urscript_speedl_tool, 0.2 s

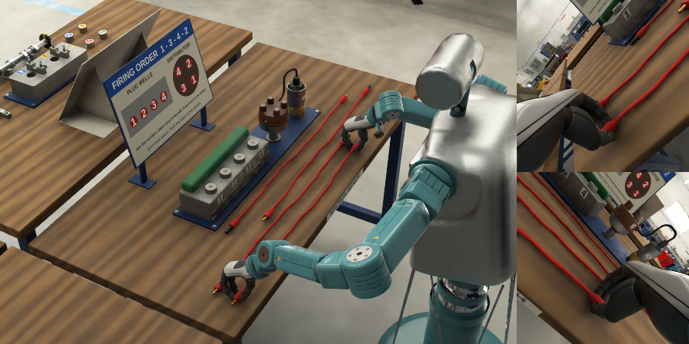R 291 1523 2013, 4 100 7, -87 -1 50, 12, tips 15 34 124, 24 60 126, 7 60 126. L -68 1523 1384, -4 100 -7, 87 0 -49, 11, tips 15 -34 124, 24 -60 125, 6 -60 126. Base. Camera 2339, -1 63 78, 100 1 0

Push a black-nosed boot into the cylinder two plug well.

speedl(in_tool([0.000, 0.000, 0.000, 0.00, 0.00, 0.00]), a=5) # right
rq_move(255) # right
set_thumb([0.000, 0.000, 0.000]) # right
set_index([0.000, 0.000, 0.000]) # right
set_middle([0.000, 0.000, 0.000]) # right
speedl(in_tool([0.000, 0.000, 0.000, 0.00, 0.00, 0.00]), a=5) # left
rq_move(255) # left
set_thumb([0.000, 0.000, 0.000]) # left
set_index([0.000, 0.000, 0.000]) # left
set_middle([0.000, 0.005, 0.001]) # left
set_base([0.000, 0.000, 0.00])
